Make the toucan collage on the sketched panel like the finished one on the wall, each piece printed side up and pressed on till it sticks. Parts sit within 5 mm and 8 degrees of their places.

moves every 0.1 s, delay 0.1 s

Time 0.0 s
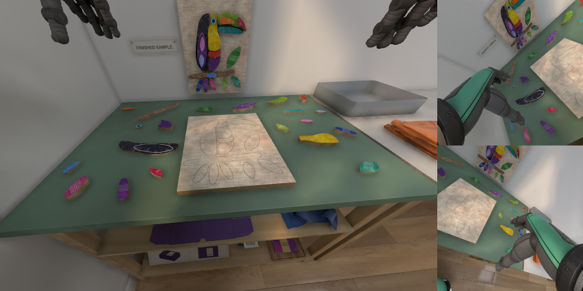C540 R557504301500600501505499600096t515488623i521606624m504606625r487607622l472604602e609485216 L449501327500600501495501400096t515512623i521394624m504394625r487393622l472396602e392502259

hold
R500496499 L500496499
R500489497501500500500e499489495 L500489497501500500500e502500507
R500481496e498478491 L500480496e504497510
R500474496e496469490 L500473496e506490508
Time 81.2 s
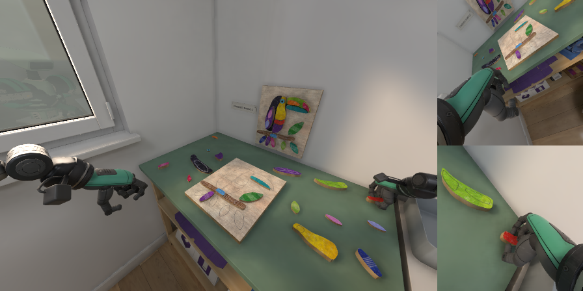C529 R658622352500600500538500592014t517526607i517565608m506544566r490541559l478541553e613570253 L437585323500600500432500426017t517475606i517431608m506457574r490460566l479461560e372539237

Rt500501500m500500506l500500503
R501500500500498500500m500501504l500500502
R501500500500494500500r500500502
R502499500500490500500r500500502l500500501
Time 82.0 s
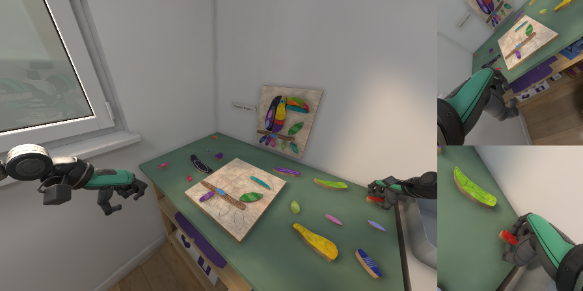C529 R659622352500600500524500597013t517527607i517566608m506544574r490540566l478540558e613569256 L437585323500600500432500426017t517475606i517431608m506457574r490460566l479461560e372539237

hold
Rt500505500i500495500
hold
Ri501495500
Rt500499499i500499499
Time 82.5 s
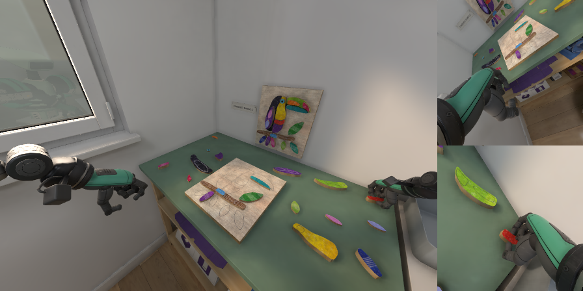C529 R658622352500600500523500597009t517530607i518563608m506544574r490540566l479539559e612569256 L437585323500600500432500426017t517475606i517431608m506457574r490460566l479461560e372539237

Rt501501498i501497498m500500499r500500498l500500499
Rt501502498i501496498m500500497r500500497l500500497
Rt501504498
Ri500496499m500500497r500500497l501501498
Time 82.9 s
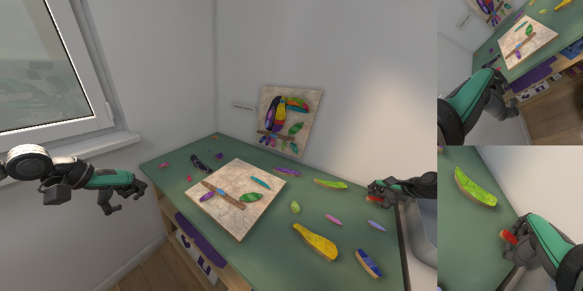C529 R658622352500600500523500597008t518530606i518562608m507544572r490540564l479539557e612569256 L437585323500600500432500426017t517475606i517431608m506457574r490460566l479461560e372539237

Rt500503499m500500497r500500497l501501498
Rm500500497l500501498
R500496500i501495498m500500497r500500497l500500498
R500489500
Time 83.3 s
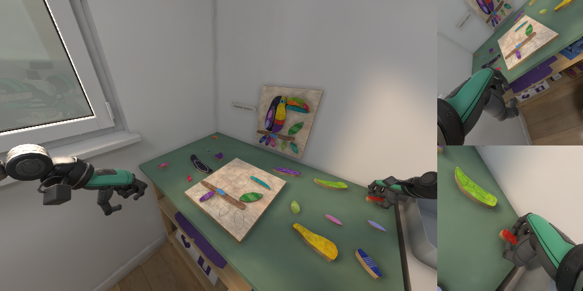C529 R658622352500600500523500597008t518531606i518562608m507544568r490540561l479541555e613569256 L437585323500600500432500426017t517475606i517431608m506457574r490460566l479461560e372539237

R494484503m500500497r500501498l500501498
R481484509500501500500
R467487517499503500500
R456491525499505500500r499501499
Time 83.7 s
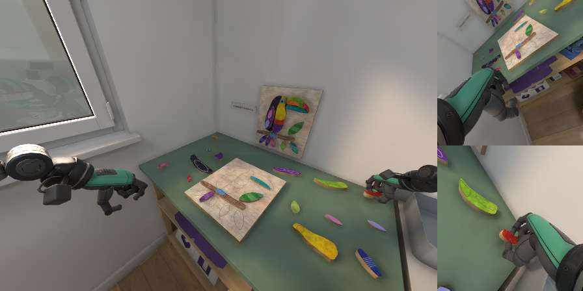C529 R655617354500600500524500597008t518531606i518562608m507544565r490541558l478541553e613568255 L437585323500600500432500426017t517475606i517431608m506457574r490460566l479461560e371539237

R448493529500507500500
R443494529500507500500
R441494528500507500500
R439495525500507500500
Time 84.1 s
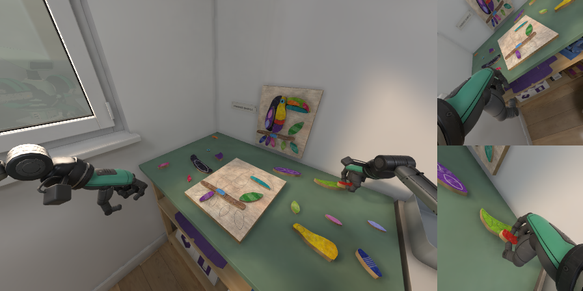C529 R632613366500600499533501594008t518531606i518562608m507544565r490542558l478542552e609571260 L437585323500600500432500426017t517475606i517431608m506457574r490460566l479461560e372539237

R438496522500507500500
R437496519500507500500
R436495516500508500500
R436496513500508500500
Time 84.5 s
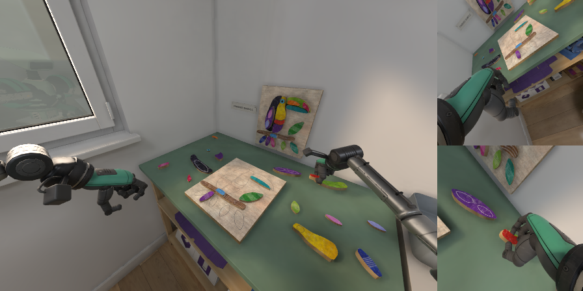C529 R606612376500600500543500590008t518531606i518562608m507544565r490542558l478542552e600574268 L437585323500600500432500426017t517475606i517431608m506457574r490460566l479461560e372539237

R436496510500507500500e474503518
R435497507500507500500e473501518
R435497504500507500500
R434497501500507500500
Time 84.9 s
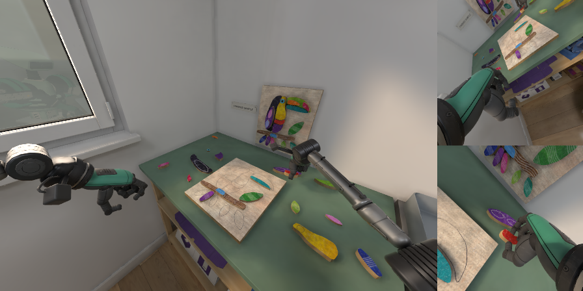C529 R579610380500600500552500585008t518531606i518562608m507544565r490542558l478542552e589576276 L437585323500600500432500426017t517475606i517431608m506457574r490460566l479461560e372539237

R434497498499507500500
R434497495499507500500
R435498492500507500500
R437498489500507500500
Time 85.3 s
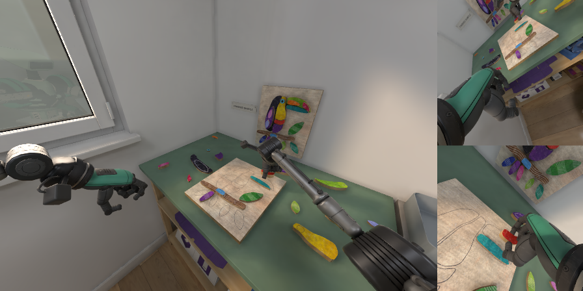C529 R555609379500600499560500580008t518531606i518562608m507544565r490542558l478542552e574576282 L437585323500600500432500426017t517475606i517431608m506457574r490460566l479461560e372539237

R442498487500507500500
R448499487500506500500e469496506
R457501489499504500500
R468502493499503500500
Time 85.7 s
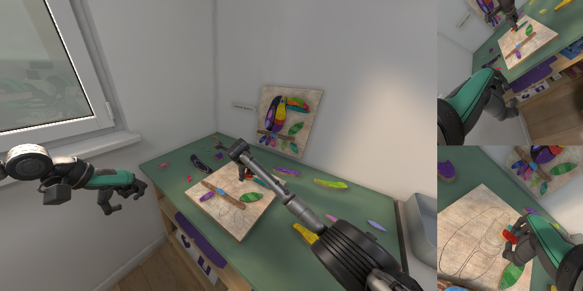C529 R528609374500600500568500573008t518531606i518562608m507544565r490542558l478542552e560576285 L437585323500600500432500426017t517475606i517431608m506457574r490460566l479461560e372539237

R479503496
R490502499
hold
hold
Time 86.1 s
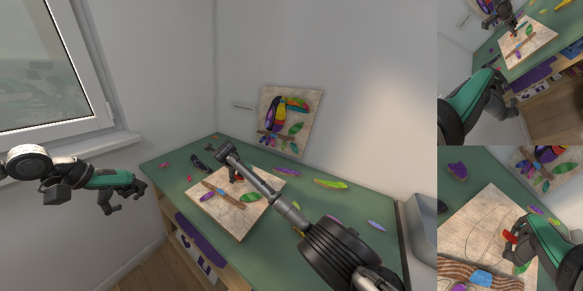C529 R521610373500600499570500572008t518531606i518562608m507544565r490542558l478542552e553575286 L437585323500600500432500426017t517475606i517431608m506457574r490460566l479461560e372539237

hold
R500507499501497500500
R500513498501495500500
R500516498
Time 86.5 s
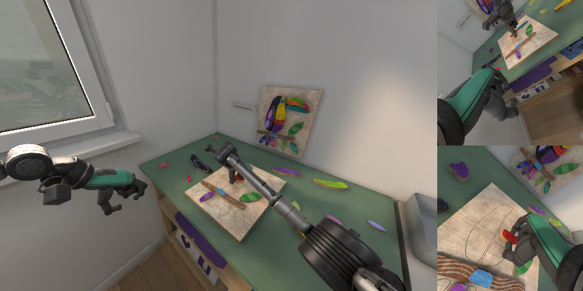C529 R520610373500600500568500573008t518531606i518562608m507544565r490542558l478542552e553576285 L437585323500600500432500426017t517475606i517431608m506457574r490460566l479461560e372539237

R500513500
R500510500
R500507500
hold
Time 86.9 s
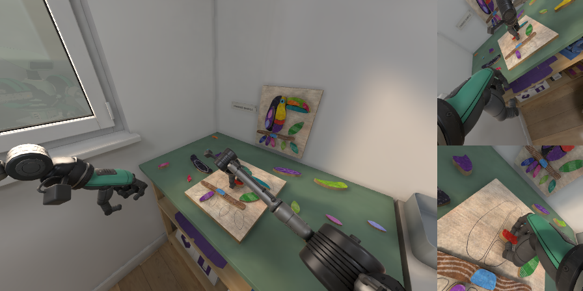C529 R520617372500600500566500575008t518531606i518562608m507544565r490542558l478542552e554578284 L437585323500600500432500426017t517475606i517431608m506457574r490460566l479461560e372539237

R500501500t499503499i501495497r500501500
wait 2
Rt499501499i500497499
Rt501500500i500500501r500499500
Rt500499500i500501500
Rt500498500i500502500
Rt500497500i500502499
Rt500496501i500503500
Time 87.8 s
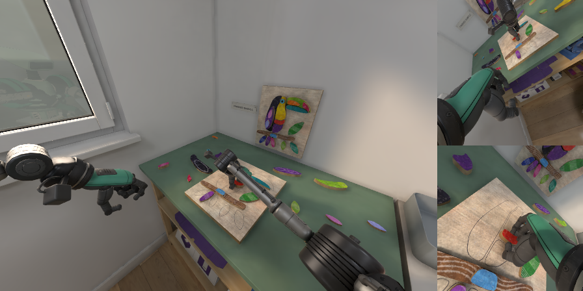C529 R520617372500600500566500575010t518529607i518564608m507544565r490541558l478542552e553578284 L437585323500600500432500426017t517475606i517431608m506457574r490460566l479461560e372539237

Rt500498500m500500502r500500501l500499501
Rm500499505r500498503l500498504
Rm500500506r500499506l500499503
Rm500500506l500500503
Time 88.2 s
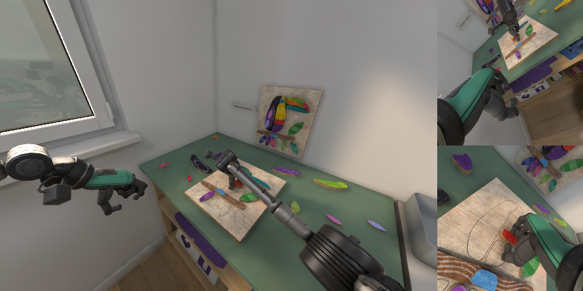C529 R520617372500600500566500575014t518526607i518567608m507543568r490540560l478540555e554578284 L437585323500600500432500426017t517475606i517431608m506457574r490460566l479461560e372539237

R500495500t499501500m500500504l500500503
R500486500m500500503r500500502l500500502
R497484496r500500502
R492493489r500500502l501500501
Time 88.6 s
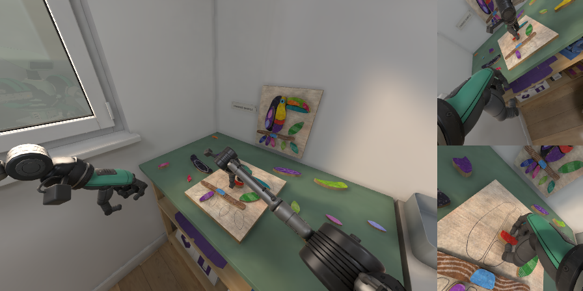C529 R520615372500600500566500575013t517527607i518567608m507543573r490540564l478540558e554578284 L437585323500600500432500426017t517475606i517431608m506457574r490460566l479461560e372539237

R491502488
R495505493
R498505498l500499501
R499504500
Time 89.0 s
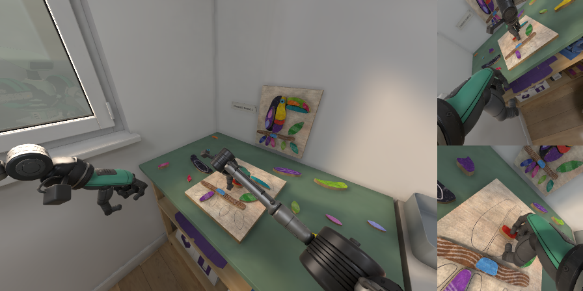C529 R518614369500600500566500575013t517527607i518567608m507544574r490540566l479540559e554579283 L437585323500600500432500426017t517475606i517431608m506457574r490460566l479461560e372539237

R500504500
R500505499i499501500
R500505499
hold
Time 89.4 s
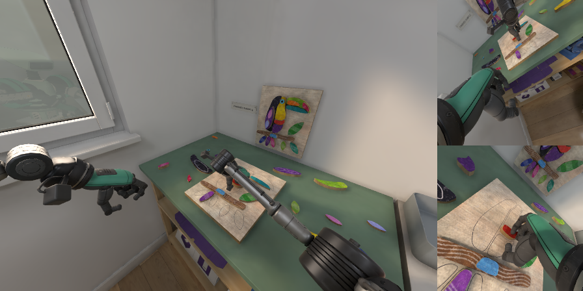C529 R518615369500600501566499575013t517527607i518566607m507544574r490540566l478539559e553580283 L437585323500600500432500426017t517475606i517431608m506457574r490460566l479461560e372539237

hold
R500497500t500496500i499504502l501500500
R501491502499499500500t500495500i499506502
R507487513500495500500i499506502
R515488525500490500500i500502500
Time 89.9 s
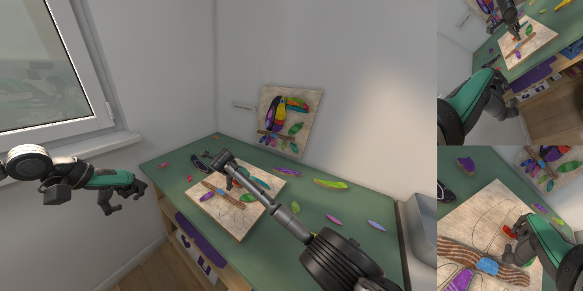C529 R518614369500600500566500575018t517524607i517570608m507544574r490540566l479539559e553579283 L437585323500600500432500426017t517475606i517431608m506457574r490460566l479461560e372539237

R529493533500481500500
R540497536500472501500i500499499e532490504
R551499531501465501500e544494499
R555499522501460501500
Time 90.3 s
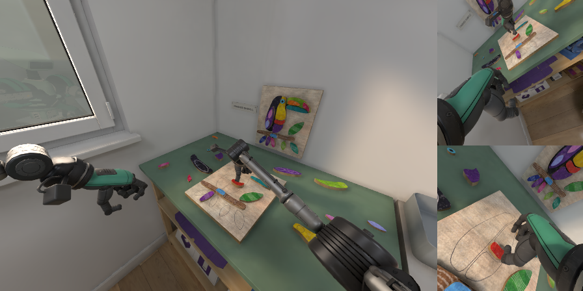C529 R528611381500600499545500589021t517522607i517572608m507544574r490540566l479539559e560574286 L437585323500600500432500426017t517475606i517431608m506457574r490460566l479461560e372539237

R556500505501457501500
R555501489501457501500
R552502472501459500500
R549501460501460500500
